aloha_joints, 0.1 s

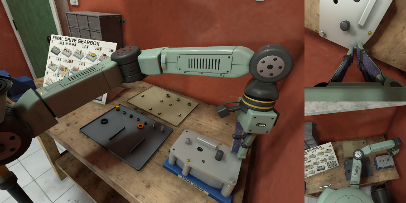R joints -19 102 81 79 78 95 154, 773 -235 94, 3 -9 -100, 59 80 -6, 6. Torso joints 614. Base. Camera 410 -372 432, 40 74 -54, 89 -46 4
[-0.336, 1.789, 1.418, 1.378, 1.364, 1.663, 2.694, 0.05, 0.614, 0.000, 0.000, 0.000]

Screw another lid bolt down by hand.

[-0.337, 1.790, 1.417, 1.377, 1.364, 1.664, 2.688, 0.15, 0.614, 0.000, 0.000, 0.000]
